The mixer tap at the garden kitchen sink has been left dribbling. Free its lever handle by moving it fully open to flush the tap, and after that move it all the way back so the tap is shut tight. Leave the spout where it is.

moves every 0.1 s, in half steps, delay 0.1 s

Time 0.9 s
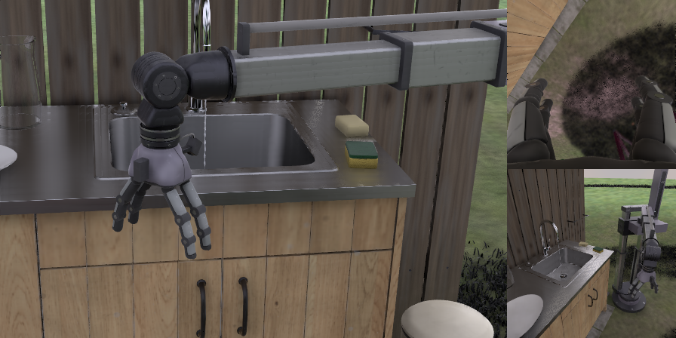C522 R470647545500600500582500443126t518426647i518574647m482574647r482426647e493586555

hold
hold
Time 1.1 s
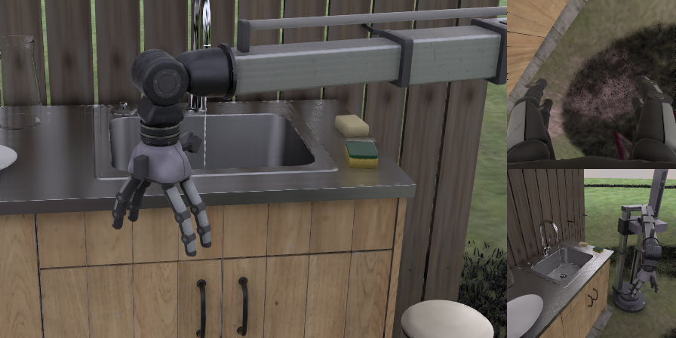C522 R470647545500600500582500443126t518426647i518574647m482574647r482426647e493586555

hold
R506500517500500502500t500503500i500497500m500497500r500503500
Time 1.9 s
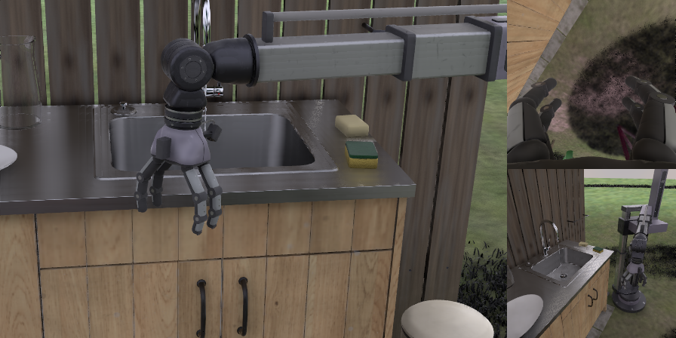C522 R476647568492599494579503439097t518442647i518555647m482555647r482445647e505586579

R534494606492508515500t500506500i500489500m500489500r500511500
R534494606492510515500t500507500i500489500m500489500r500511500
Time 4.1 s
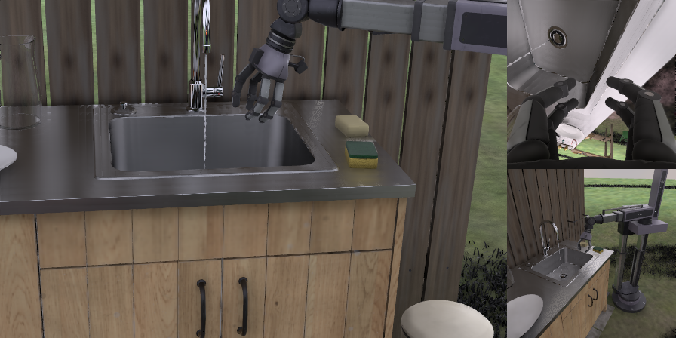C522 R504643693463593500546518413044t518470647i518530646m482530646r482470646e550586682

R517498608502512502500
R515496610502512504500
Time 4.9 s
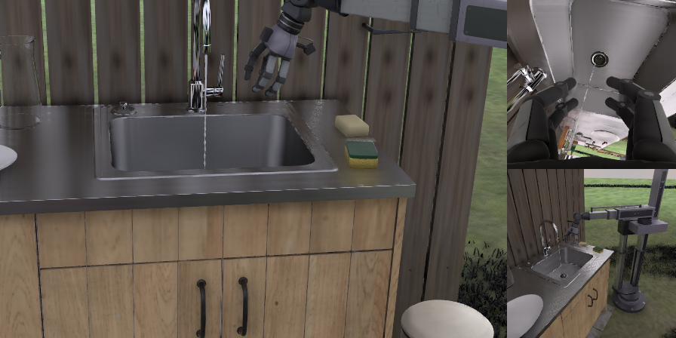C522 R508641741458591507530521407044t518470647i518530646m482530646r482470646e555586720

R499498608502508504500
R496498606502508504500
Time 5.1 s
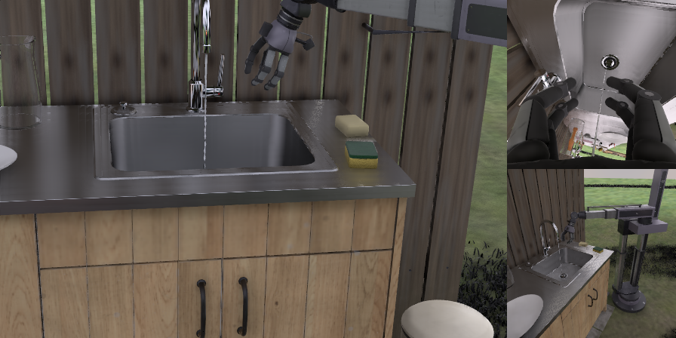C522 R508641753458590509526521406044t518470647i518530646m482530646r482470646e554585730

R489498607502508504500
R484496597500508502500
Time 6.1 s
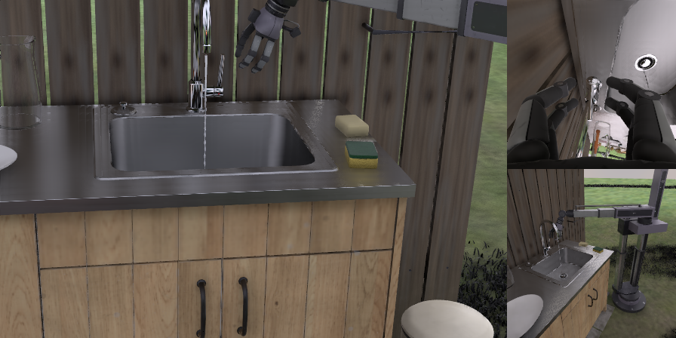C522 R501640786456589512519523404044t518470647i518530646m482530646r482470646e546585761

R490502501t500503500i500498500m500498500r500502500
R478502500500502498500t500509500i500492500m500492500r500508500
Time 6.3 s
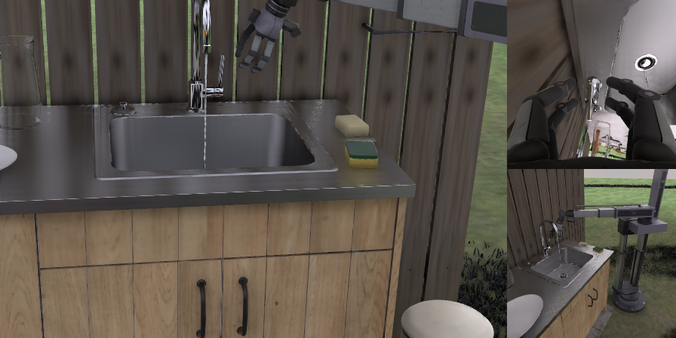C522 R500640786456589513519523404043t518471647i518530646m482530646r482470646e545586761

R468504501500502496500t500512500i500488500m500488500r500512500
R462504500t500512500i500488500m500488500r500512500
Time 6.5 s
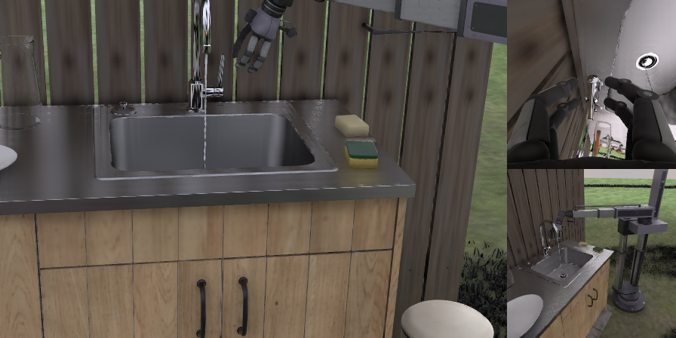C522 R498640786457589513518523404034t518476647i518526646m482526646r482474646e544586761

R464504498500500498500t500506500i500494500m500494500r500506500
R470502495500500496500t500504500i500495500m500495500r500505500
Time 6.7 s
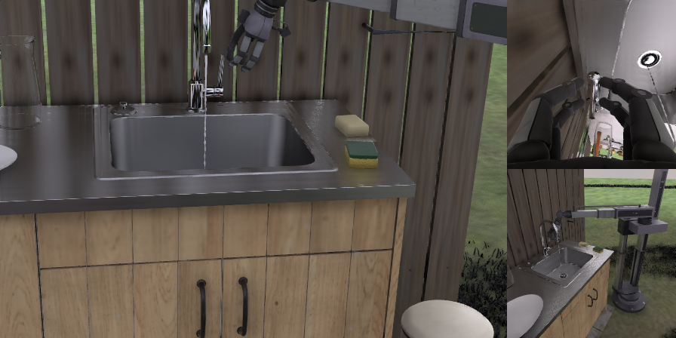C522 R494641786458590513518523404019t518484647i518518646m482518646r482482646e539586761

R480500496t500504499i500495499m500495499r500505499
R488500499t500513495i500483493m500483493r500517493
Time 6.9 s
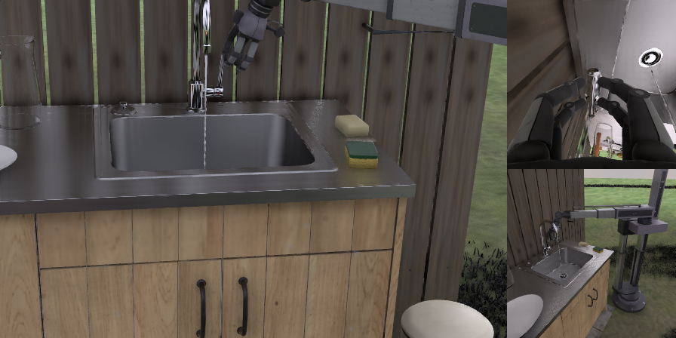C522 R491641785459590513519522404015t518485647i518516646m482516646r482484646e535586761

Rt500502499i500498499m500498499r500502499
Rt500496502i500503502m500502502r500497502
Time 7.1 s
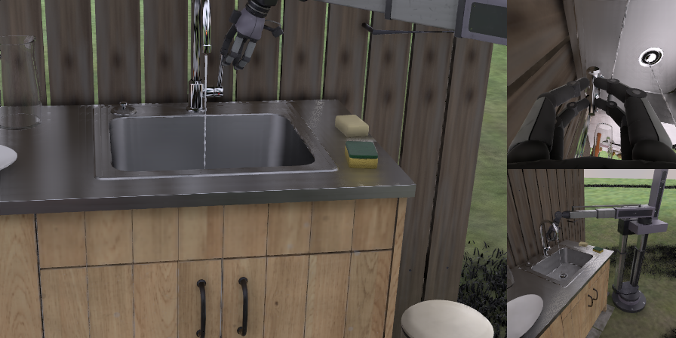C522 R490641785460591513519522404000t518493644i518508643m482512645r482489644e534585761

R498500496m500503502
R501502490502500498500t500497501
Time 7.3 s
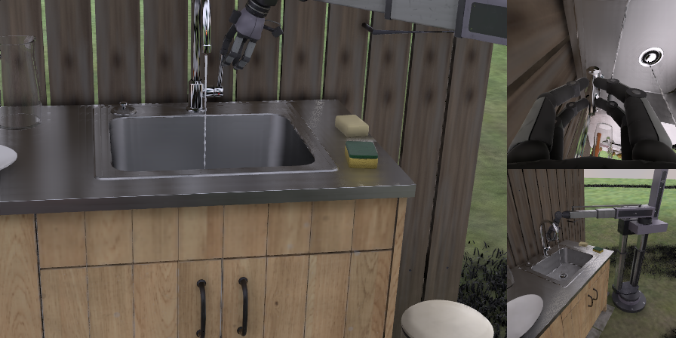C522 R490641785460590513519522404008t518488646i518512646m482514646r482487646e534585761

R504504484502502496500t500499500m500500501
R504504478505502494500m500499500
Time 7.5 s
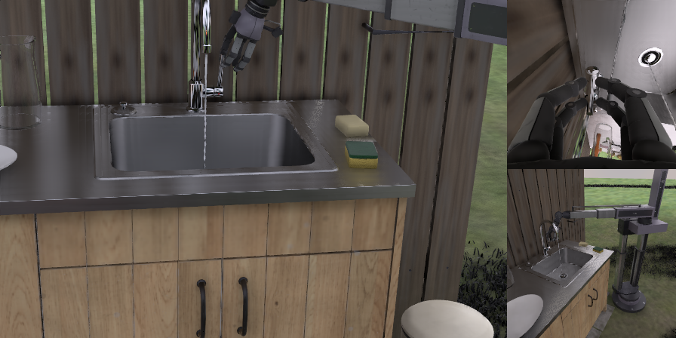C522 R490641783461591515518523404011t518486647i518514647m482515647r482483648e533586758

R503506472505502490500r500503499
R503506468505502486500r500507498
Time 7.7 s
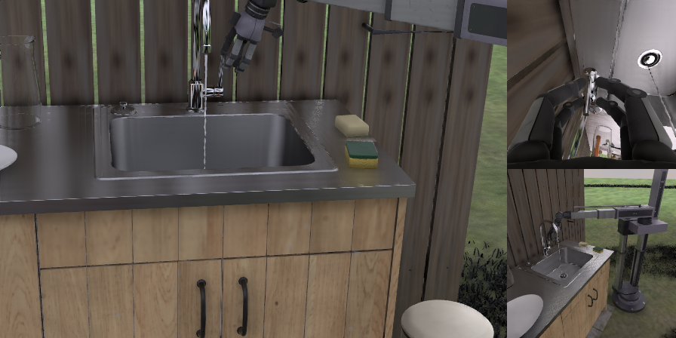C522 R491642782463591516518524405011t518486647i518514647m482514647r482480648e533586757

R501508470506504484500r500509498
R501510472506504482500r500510497
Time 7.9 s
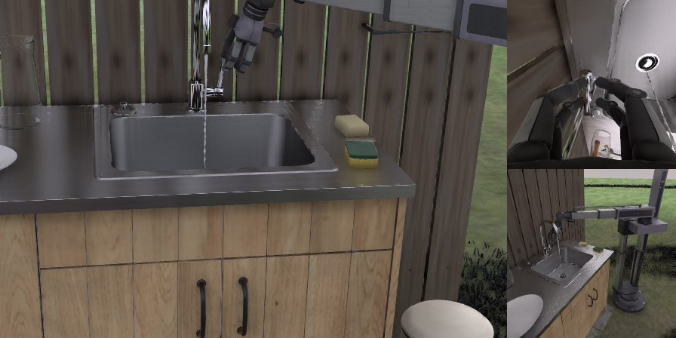C522 R491642779467593519518526405011t518486647i518514647m482514647r482480648e532586753

R501510474504504482500r500511497
R502506476504504484500r500510497
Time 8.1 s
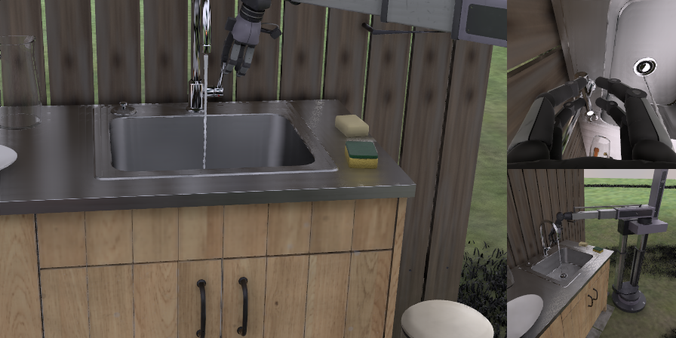C522 R492644776475594522518527405011t518486647i518514647m482514647r482483647e527586747

R502502478r500510497
R502502480r500510497
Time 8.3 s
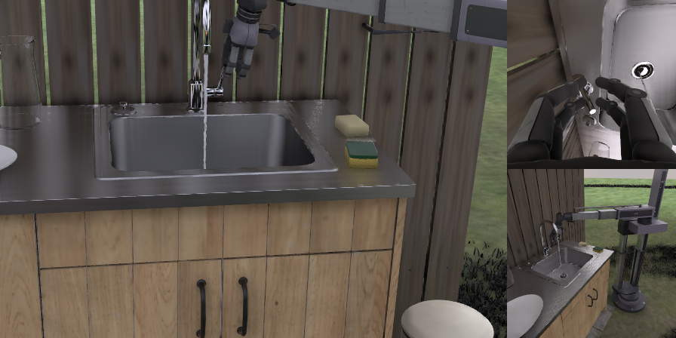C522 R492644774478595523518527406011t518486647i518514647m482514647r482483647e526586746

R502502482498500498500
R501500486r500510497
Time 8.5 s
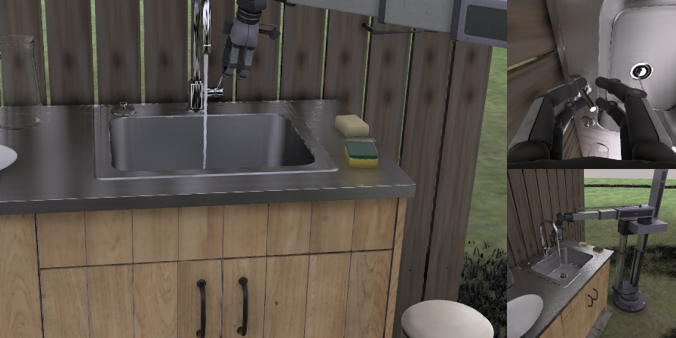C522 R492644773479595523518527405011t518486647i518514647m482514647r482483647e526586744

R501500488r500512496
Rr500514495
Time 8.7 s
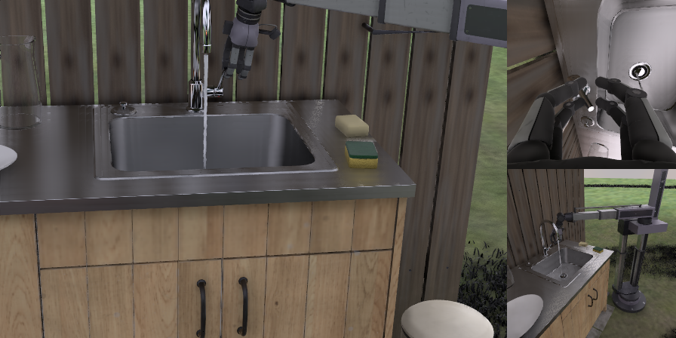C522 R493644772479595523517527405011t518486647i518514647m482514647r482481648e526585743

Rr500516495
Rr500517494
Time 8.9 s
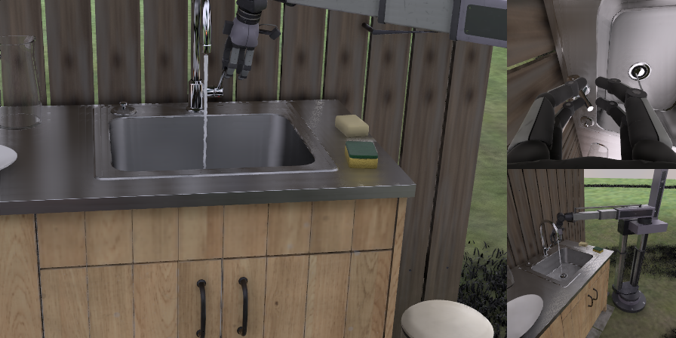C522 R493644772479595523517527405011t518486647i518514647m482514647r482480648e526585743

R499502494r500518493
R498502502r500519493
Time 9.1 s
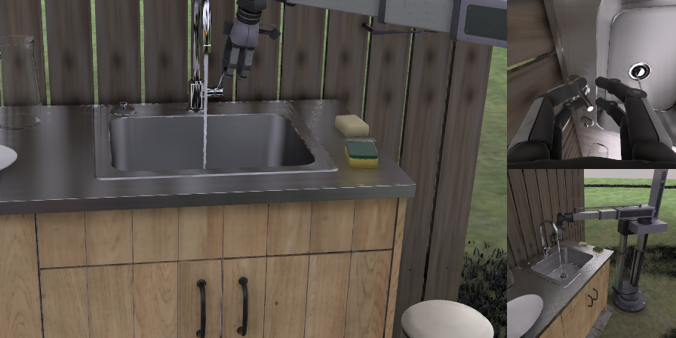C522 R493644772479595523517527405011t518486647i518514647m482514647r482480648e526585743

R497500510r500520493
R496498518497496506500r500519493
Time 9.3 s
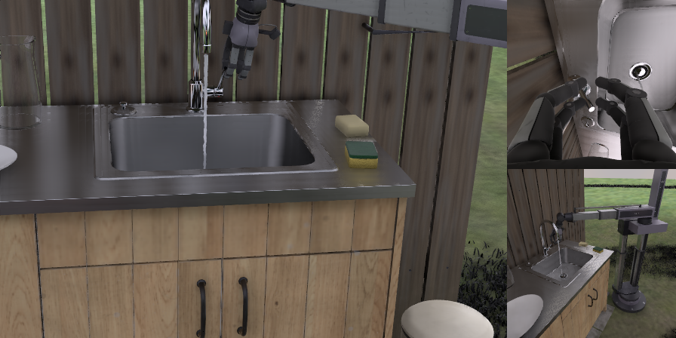C522 R492644773479595523517527405011t518486647i518514647m482514647r482484647e526586744

R498496522497494512500
R497494526494494518500
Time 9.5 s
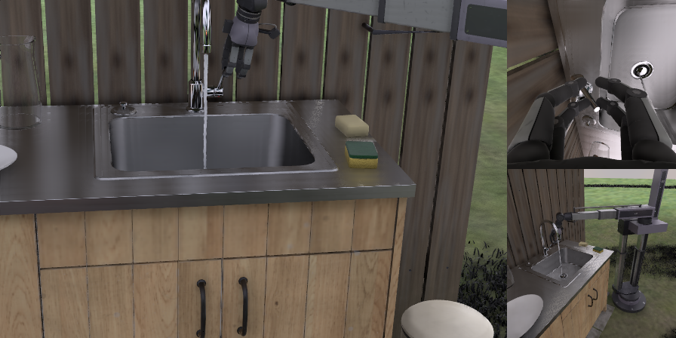C522 R492644775475594521518526405011t518486647i518514647m482518648r482494644e527585747

R497492530494494520500m500495498r500505497
R497492534494496518500m500491497r500500499
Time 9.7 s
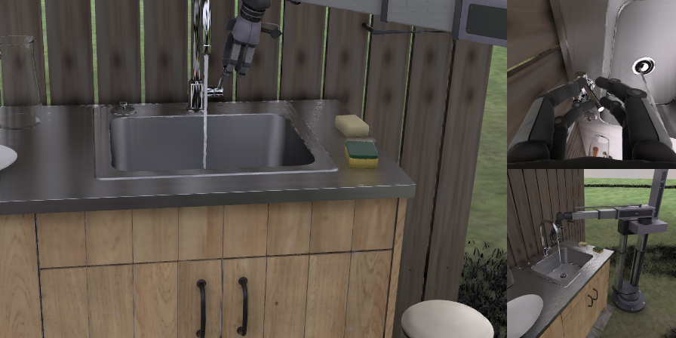C522 R491643777470593519519525405011t518486647i518514647m482521649r482498642e529585749

R496492536494498516500m500489496r500497501
R494494536495498512500m500488496r500494503
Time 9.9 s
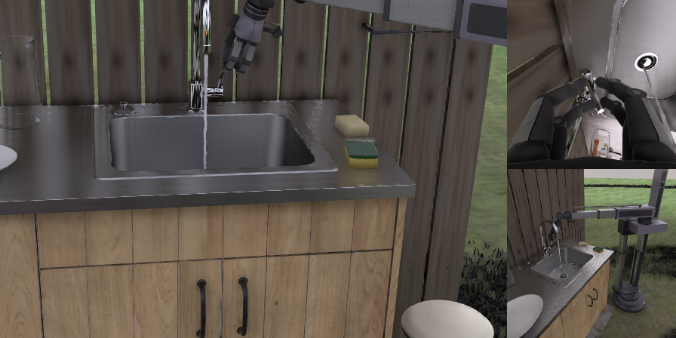C522 R491642780464592516519524405011t518486647i518514647m482521648r482498641e532585754

R494496536495498508500m500487496r500493504
R495500534495500506500m500487497r500492504
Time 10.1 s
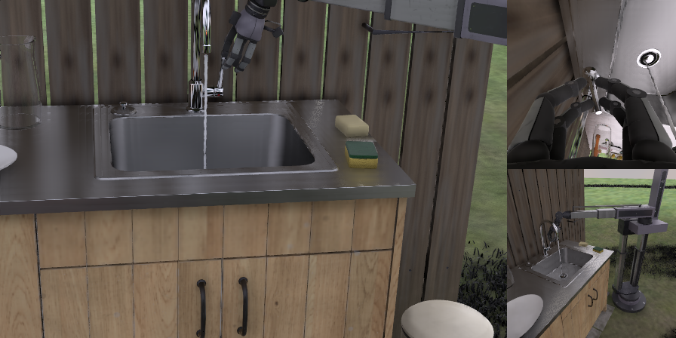C522 R490641783461591514519523404011t518486647i518514647m482519647r482495643e533585758

R495500532m500488497r500493503
R495500528
